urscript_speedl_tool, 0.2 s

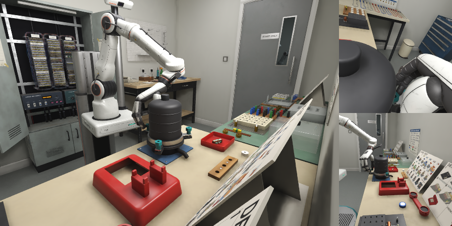R -90 273 740, 4 97 -25, -98 -1 -19, 30, tips 21 41 176, 34 92 178, 9 92 178, -14 57 91, -31 57 82. Base. Camera 361, 0 29 96, 100 -1 0

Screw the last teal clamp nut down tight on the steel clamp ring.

speedl(in_tool([-0.005, 0.010, 0.000, 0.55, 0.00, -1.97]), a=5)
rq_move(198)
set_thumb([0.000, 0.000, 0.000])
set_index([0.000, 0.000, 0.000])
set_middle([0.000, 0.000, 0.000])
set_ring([0.000, 0.001, 0.006])
set_little([0.004, 0.000, 0.008])
set_base([0.000, 0.000, 0.00])
